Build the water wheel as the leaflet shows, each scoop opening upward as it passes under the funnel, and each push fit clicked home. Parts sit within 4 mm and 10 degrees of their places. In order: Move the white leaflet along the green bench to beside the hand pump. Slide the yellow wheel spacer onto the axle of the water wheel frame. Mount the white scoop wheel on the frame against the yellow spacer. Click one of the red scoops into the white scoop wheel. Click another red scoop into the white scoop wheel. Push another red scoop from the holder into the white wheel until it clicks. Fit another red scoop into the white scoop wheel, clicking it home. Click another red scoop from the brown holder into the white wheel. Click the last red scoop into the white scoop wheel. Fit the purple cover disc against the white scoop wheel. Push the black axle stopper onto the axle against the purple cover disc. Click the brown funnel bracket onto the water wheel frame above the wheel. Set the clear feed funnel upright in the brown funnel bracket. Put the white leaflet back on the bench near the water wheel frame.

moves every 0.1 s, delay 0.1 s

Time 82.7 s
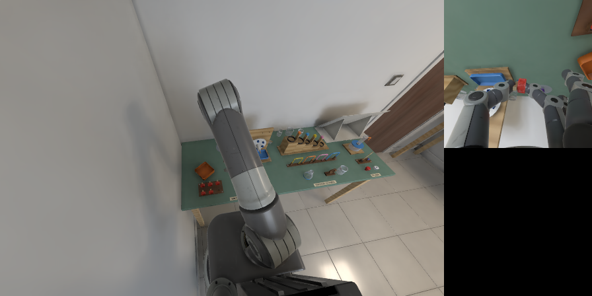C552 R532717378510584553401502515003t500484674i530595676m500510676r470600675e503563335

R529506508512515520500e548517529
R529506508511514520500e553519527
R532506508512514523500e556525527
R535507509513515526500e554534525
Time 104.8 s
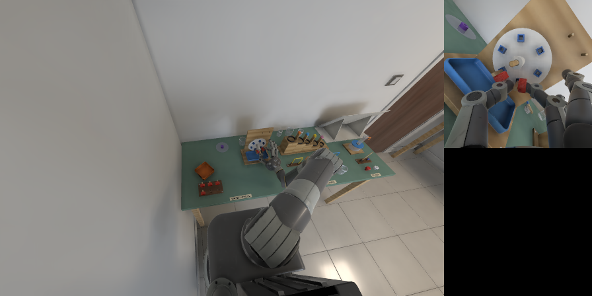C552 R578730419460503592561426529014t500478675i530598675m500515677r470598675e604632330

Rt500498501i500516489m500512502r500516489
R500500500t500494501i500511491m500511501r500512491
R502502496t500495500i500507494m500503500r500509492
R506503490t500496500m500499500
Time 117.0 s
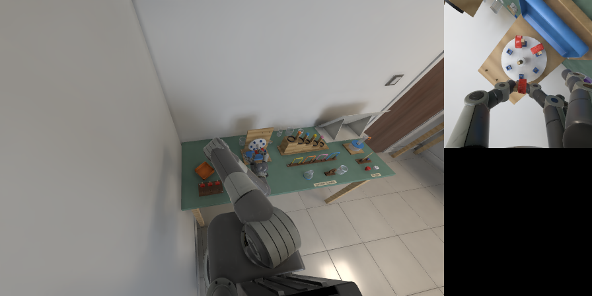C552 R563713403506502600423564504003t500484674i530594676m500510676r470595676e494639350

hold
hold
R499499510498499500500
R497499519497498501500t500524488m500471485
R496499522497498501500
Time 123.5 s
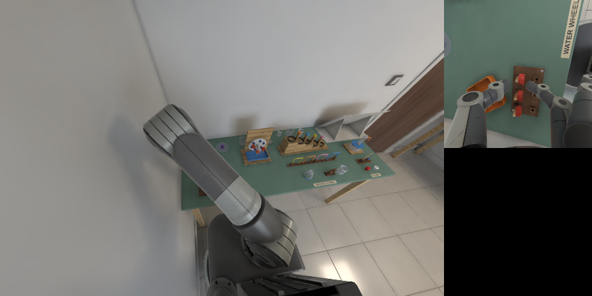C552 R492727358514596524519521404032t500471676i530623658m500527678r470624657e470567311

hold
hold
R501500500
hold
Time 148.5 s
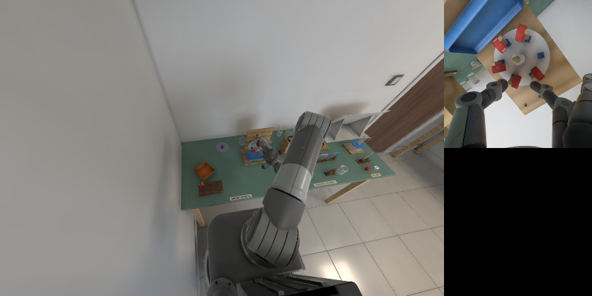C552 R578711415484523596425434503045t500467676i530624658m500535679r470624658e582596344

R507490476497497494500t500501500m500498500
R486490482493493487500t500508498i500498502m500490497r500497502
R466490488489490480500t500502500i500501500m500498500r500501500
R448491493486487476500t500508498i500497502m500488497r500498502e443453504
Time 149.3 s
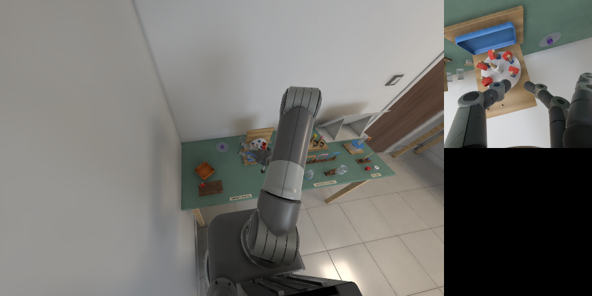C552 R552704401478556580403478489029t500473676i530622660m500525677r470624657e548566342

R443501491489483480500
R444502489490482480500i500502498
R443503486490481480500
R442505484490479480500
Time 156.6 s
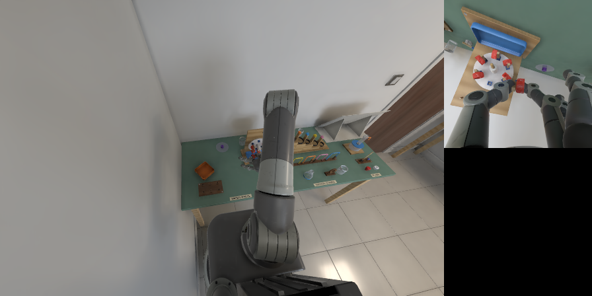C552 R557711393483552584407519470001t500483675i530596676m500507676r470594676e551579349

R526499518521515513500
R515500519518511510500
R506501516512507506500
R501501511507503503500
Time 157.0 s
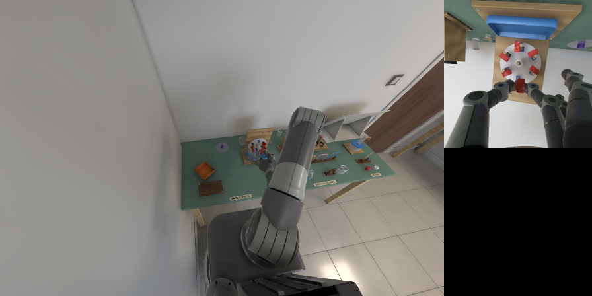C552 R570710401498522598400504497002t500482675i530594676m500507676r470594676e578598347

R499501507504501502500
R499500504
hold
R499500501
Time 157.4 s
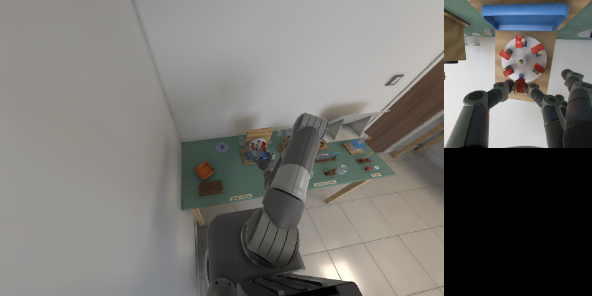C552 R570710404500517599400502499002t500482675i530594676m500507676r470594676e580600347

hold
hold
hold
R497500509500499501500
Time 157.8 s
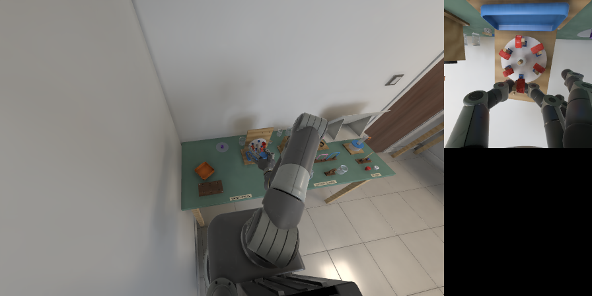C552 R570710404499517599400502499002t500482675i530594676m500507676r470594676e580600347

R495499518499498501500
R495499522498498501500
R495500519498498502500
R497499515
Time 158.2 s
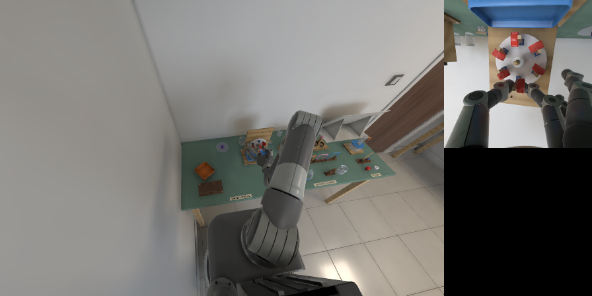C552 R568710413496518598400499496002t500482675i530594676m500507676r470594676e575598349

R498499512m500468481
R498500510
R498500509
R498500509
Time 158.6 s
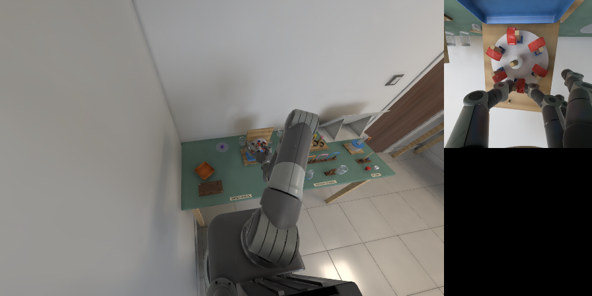C552 R567710417496519598400499496002t500482675i530594676m500508676r470594676e572598350

R499499508
R499500508
R498500508
Rt500525487m500468482
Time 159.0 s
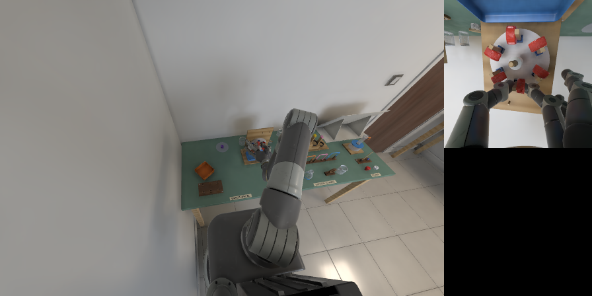C552 R567710419496519598400499496002t500482675i530594676m500507676r470594676e571598351

hold
R499500502
R500500498
R500500497
R501500497
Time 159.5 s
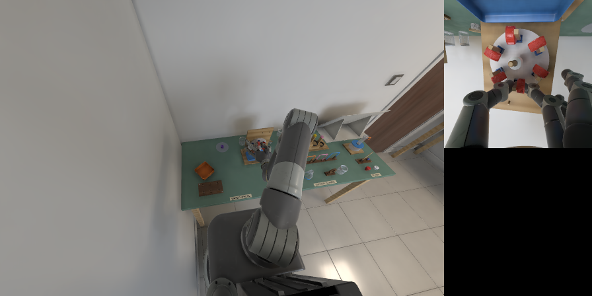C552 R567710418496519598400499496002t500482675i530594676m500507676r470594676e572598350

hold
R501500498
hold
hold
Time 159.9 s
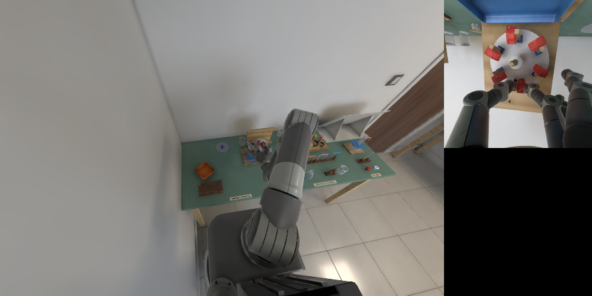C552 R568710417496519598400499496003t500482675i530594676m500508676r470594676e572598350

R500500500
Rt500526487m500469483
R499500501
R499500503
R499500504t500520491m500476488
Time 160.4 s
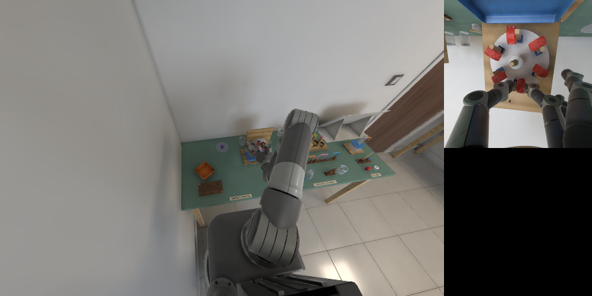C552 R567710417496519598400499496003t500482675i530594676m500508676r470594676e572598350

R499500503t500507498m500491497
Rt500499500m500501500
Rt500498500m500502500
Rt500497499m500503500
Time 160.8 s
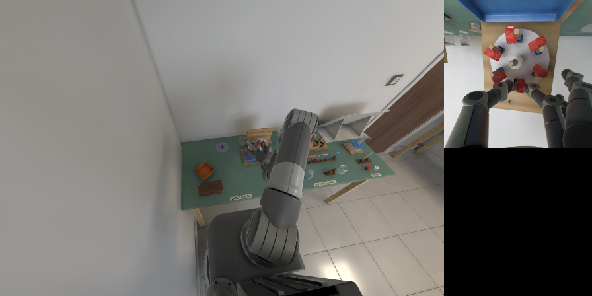C552 R567709418496519598400499496007t500479675i530594676m500509676r470594676e572598350

Rt500497499m500504500
Rt500491500i500515492m500516502r500513493
Ri500517491m500519503r500522488
Rt500494501i500517490m500520503r500520489
Rt500496501i500516489m500518503r500513492
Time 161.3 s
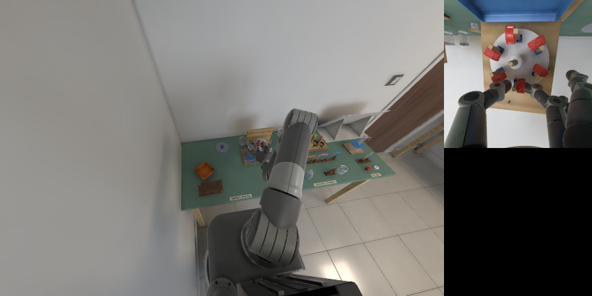C552 R567709418496519598400499496021t500473675i530608669m500518676r470610668e572598350

R500500500t500494501i500513490r500510492
R501498495t500497500i500509492m500501500r500508493
R502495490t500499500i500505496m500497500r500506495
R504492483
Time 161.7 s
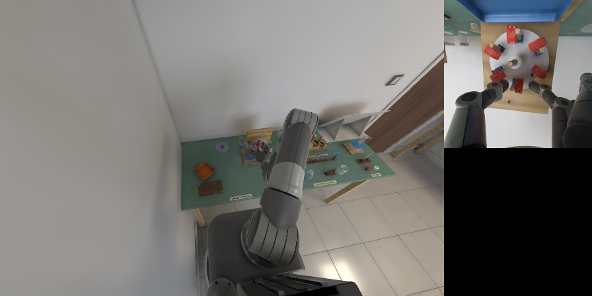C552 R567709417496519598400499496040t500468676i530622659m500532678r470622659e573597349

R504489476t500497500m500502500r500502499
R504487472499500500500
R503485472497500500500
R491483479491499499500
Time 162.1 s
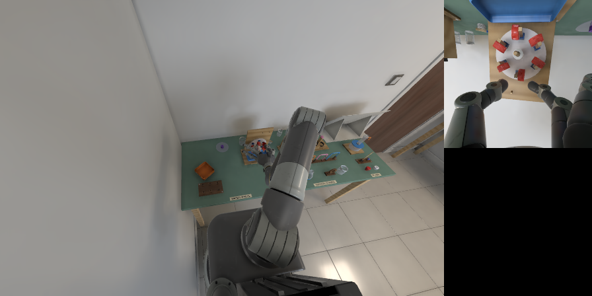C552 R569704406496521598400499496042t500466676i530624658m500532678r470625657e575590346

R479481486484498499500
R467482497481498499500i500501499
R461486508481499499500
R459489515481500499500
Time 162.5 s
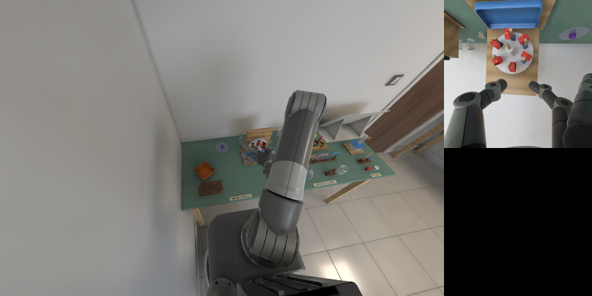C552 R559697402494542591400499494044t500465676i530624658m500533678r470625657e554567342

R458491519482501500500
R456493521483502500500
R456496523482502499500
R455498526482503499500
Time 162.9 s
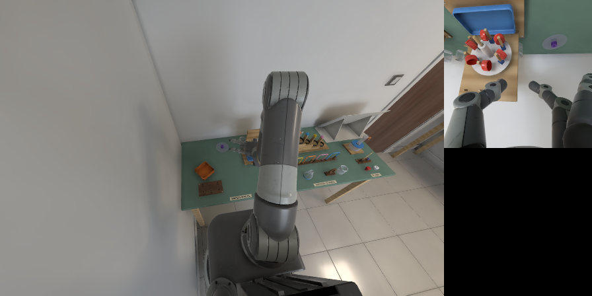C552 R541694410495563577400498495044t500465676i530623658m500533678r470625657e533554333

R455500528482504500500
R455504529482504501500
R456508530482505501500
R458512531482505501500
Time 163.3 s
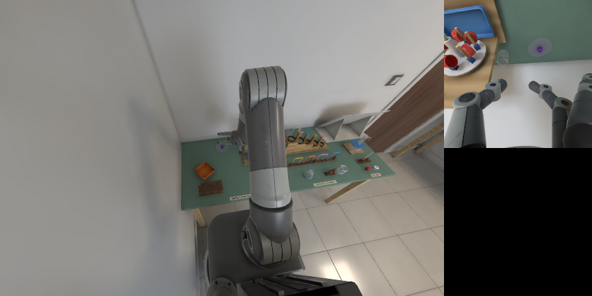C552 R521696422499581559400498501044t500465676i530623658m500533678r470625657e519555333

R460516531482506501500
R466519529482506501500
R473523525484506501500
R479526522486506502500e489546526
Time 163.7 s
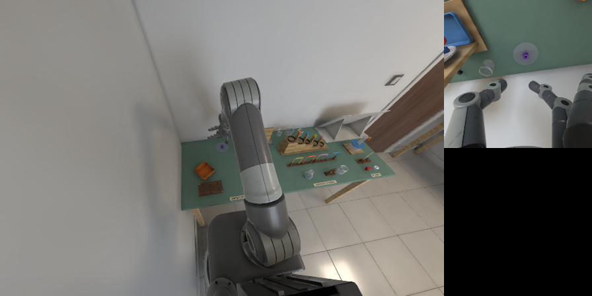C552 R506702433502592538400498509044t500465676i530623658m500533678r470625657e511566340

R483529521487505502500e494550526
R489532517488505502500e503552525
R497535513489505502500
R501537511490504502500
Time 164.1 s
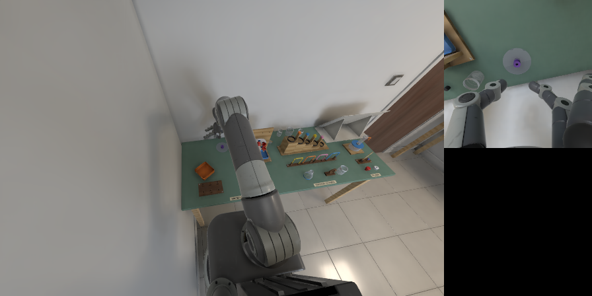C552 R498717442502599515402499519044t500465676i530623658m500533678r470625657e509594353

R503537508491504502500
R505536504493503502500
R505526502496502501500
R503516501498501501500
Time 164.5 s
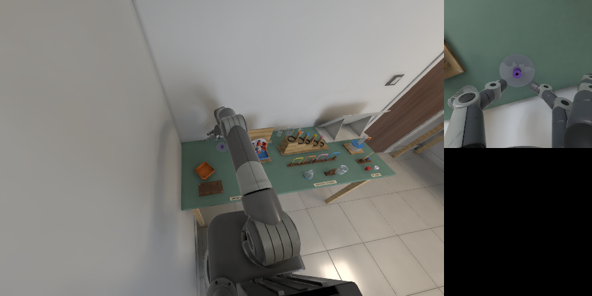C552 R500733444501600502403500524044t500465676i530623658m500533678r470625657e513616358

R500509501499501501500
R500506500
R501502500500500500500
hold
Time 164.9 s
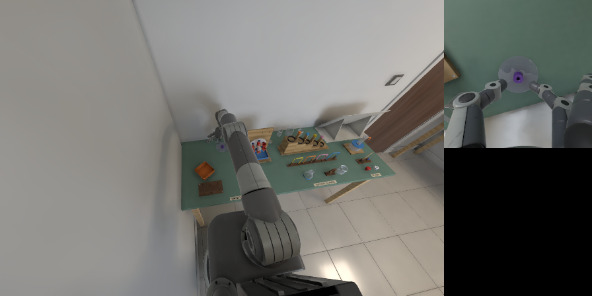C552 R500737445500600500403500525044t500465676i530623658m500533678r470625657e513620358

hold
hold
hold
R499511502
R499521503
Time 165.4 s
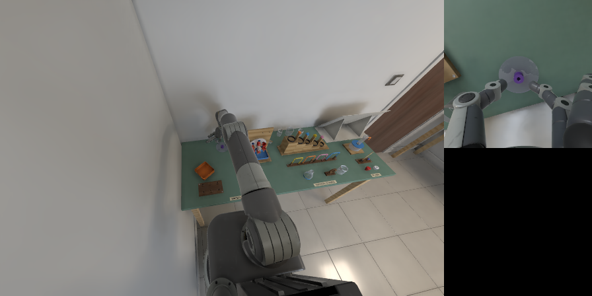C552 R500737445500600500403500525044t500465676i530623658m500533678r470625657e513620359

R500522501499500500500
R500513501
R500508500
R500505500
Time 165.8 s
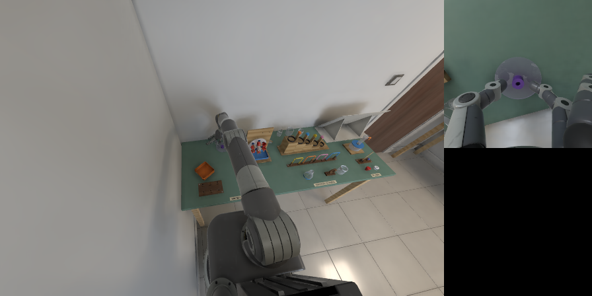C552 R500745445500600499403500525044t500465676i530623658m500533678r470625657e514633358

hold
hold
hold
Rt500504500m500496500
Rt500505500m500495500
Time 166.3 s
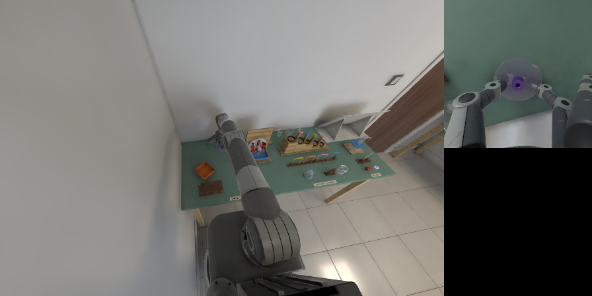C552 R500745446500600500403500525043t500466676i530623658m500532678r470625657e514633358

Rm500495500
Rt500505500m500495500
Rt500505500m500495500
Rt500505500m500495500
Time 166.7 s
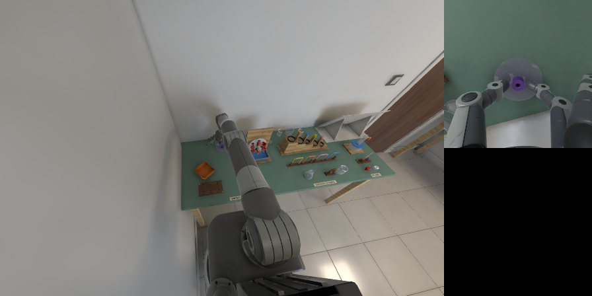C552 R500745446500600500403500525031t500471676i530623658m500526678r470625657e514633358

Rt500505500m500495500
Rt500505500m500495500
Rt500505500m500495500
Rt500501500m500501500
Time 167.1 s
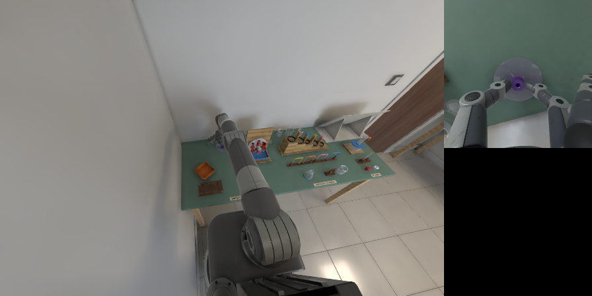C552 R500745446500600500403500525023t500476676i530623658m500522679r470625657e514633358

R500501500t500506498i500499500m500489496r500498501
Rt500513495i500496503m500479491r500495504
Rt500518493i500493506m500471487r500493506
Rt500518493i500493505r500492506
Rt500518493i500495504r500492506
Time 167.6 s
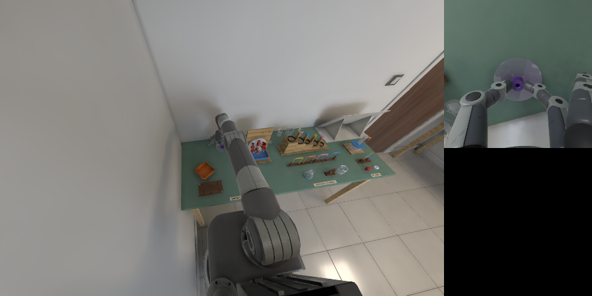C552 R500745445500600500403500525019t500477675i530615665m500520677r470619662e514633358

Ri500495503r500492506
Ri500494504r500492505
R500499500r500492505
R500493500i500494504r500492505
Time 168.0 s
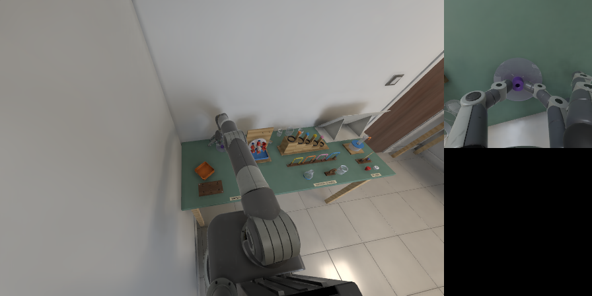C552 R500746445500600500403500525019t500478675i530608670m500520677r470609669e514633358

R500485500r500492505
R500478500501501500500r500492505
R500475499502502500500
R501474497504506500500i500500499r500497501
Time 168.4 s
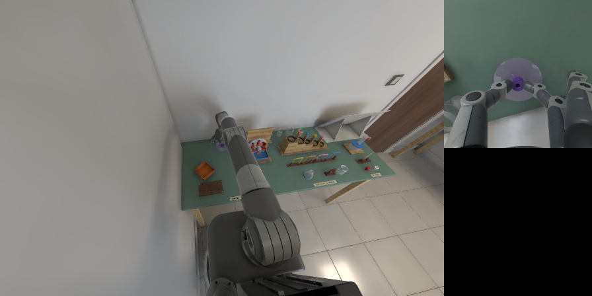C552 R500739445500600501403500526019t500478675i530603673m500520677r470600675e513621359

R502475493506510500500
R502475490508512500500i500499500
R503474486509513500500i500495502r500498501
R506472483509514501500
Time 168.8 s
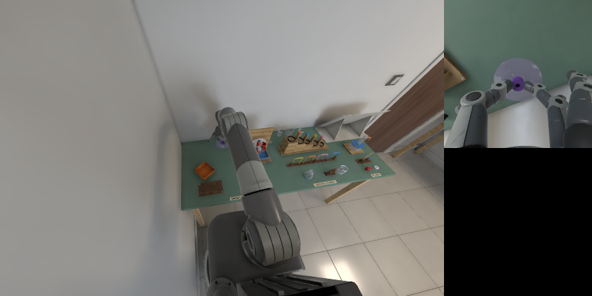C552 R500728442500599511408496540019t500478675i530602673m500520677r470597675e510597355

R508471481510514502500i500494503r500497501
R510470479510515503500
R512470475512517505500
R515470472513518506500
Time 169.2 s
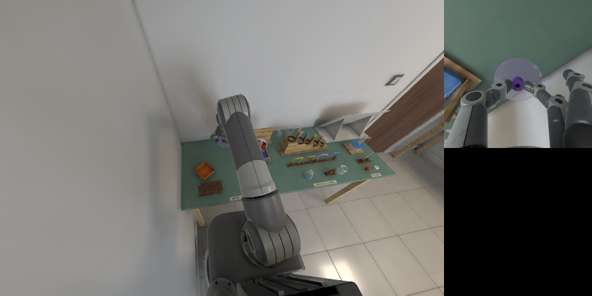C552 R504716435501597525418486556019t500478675i530597676m500520677r470594677e509580348

R520471468515519509500
R524473466516521512500
R527479469515519512500
R525485474513515512500
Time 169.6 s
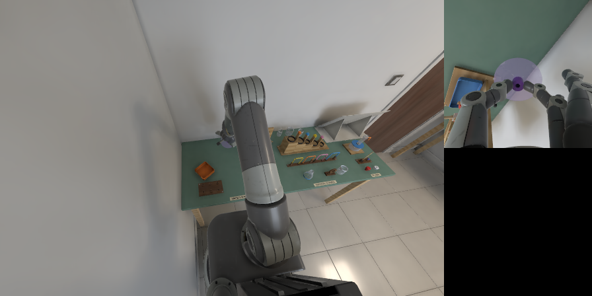C552 R513702421498587550445458572019t500478675i530596676m500520677r470594676e522556335

R522490477512513512500e547488493
R525493477513513514500e542495496
R529496475514513518500e544502500
R532500475515513520500e553512505
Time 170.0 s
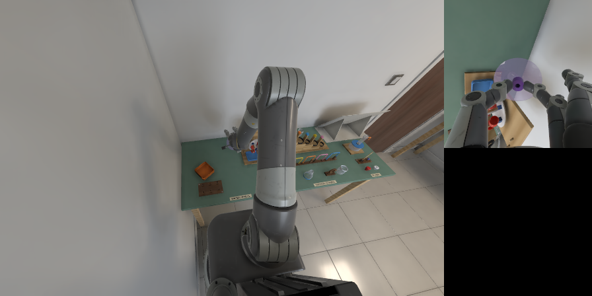C552 R525697410495574567472435570019t500478675i530596676m500520677r470594676e541553332

R533505477514511521500e561523508
R533509479514510521500
R534512481514510521500
R535516483514509522500
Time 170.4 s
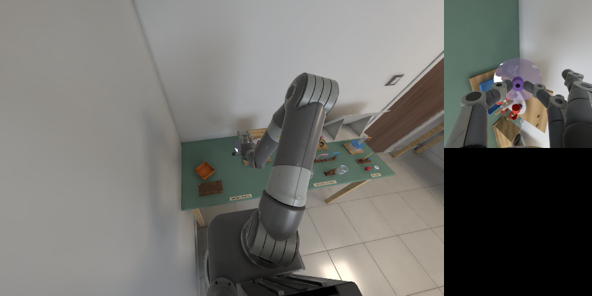C552 R539699401488556582507418557019t500478675i530596676m500520677r470594676e568565335

R536520484514507523500
R538523486514507523500
R539526488514506524500
R539531490514505525500
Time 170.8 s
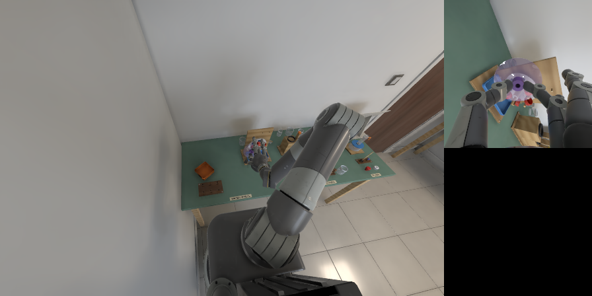C552 R554706395484534593541417537019t500478675i530596676m500520677r470594676e599592329

R539533492513504525500
R533531497512503523500
R525527501511502520500
R515519503508501514500
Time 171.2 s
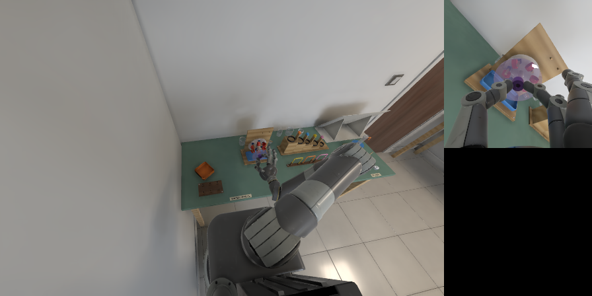C552 R569718393482510598571432520019t500478675i530596676m500520677r470594676e616622316

R508511503505501509500
R503505503503501505500
R501502502501500503500
hold
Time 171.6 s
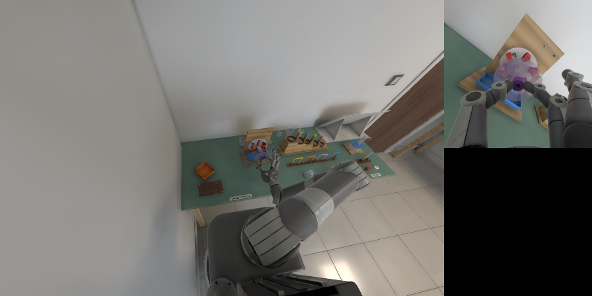C552 R573722394482500598579441514019t500478675i530596676m500520677r470594676e618630312

R500500501500500500500
hold
hold
hold
R498500509501501500500
